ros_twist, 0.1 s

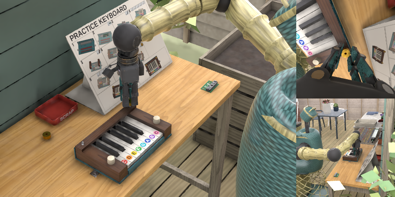R 604 52 94, 0 0 -100, 77 -64 0, 23. Camera -189 1017 1049, 47 -64 -61, -80 -59 0

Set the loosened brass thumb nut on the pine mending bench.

twist: {linear: {x: 0.000, y: 0.000, z: 0.000}, angular: {x: 0.00, y: 0.00, z: 0.00}}
gripper: {position: 0.000}
